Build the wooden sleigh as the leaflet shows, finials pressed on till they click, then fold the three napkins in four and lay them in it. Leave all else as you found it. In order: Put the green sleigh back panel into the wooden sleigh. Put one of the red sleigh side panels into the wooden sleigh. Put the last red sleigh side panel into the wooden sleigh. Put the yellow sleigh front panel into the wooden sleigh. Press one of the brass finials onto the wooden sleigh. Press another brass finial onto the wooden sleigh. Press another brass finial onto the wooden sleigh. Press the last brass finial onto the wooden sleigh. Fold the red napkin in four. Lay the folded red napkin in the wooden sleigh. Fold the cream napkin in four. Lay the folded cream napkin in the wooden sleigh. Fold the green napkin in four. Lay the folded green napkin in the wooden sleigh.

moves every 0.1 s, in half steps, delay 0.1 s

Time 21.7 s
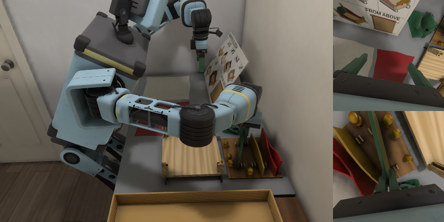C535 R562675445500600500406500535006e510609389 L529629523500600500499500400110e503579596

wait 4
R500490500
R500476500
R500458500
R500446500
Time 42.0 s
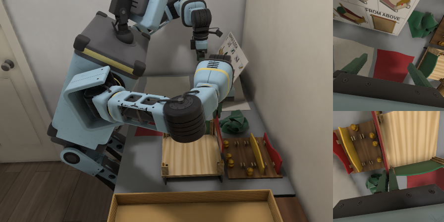C535 R535648448500600500400500500005e502594378 L529629523500600500499500400110e503579596

R500512500
R500512500
R500510500
R500498500
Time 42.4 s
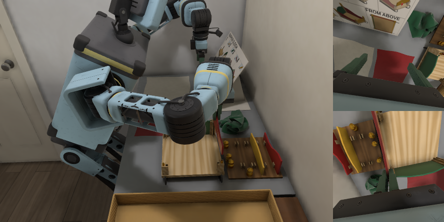C535 R535650448500600500400500500005e502596378 L528629523500600500499500400110e503579596

hold
hold
R500500500
hold
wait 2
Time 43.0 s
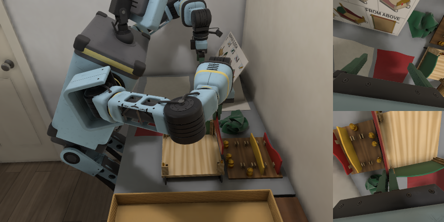C535 R535649448500600500400500500005e502595378 L529629524500600500499500400110e503579596

R500500497
hold
R499504499
R500506500
R500510500
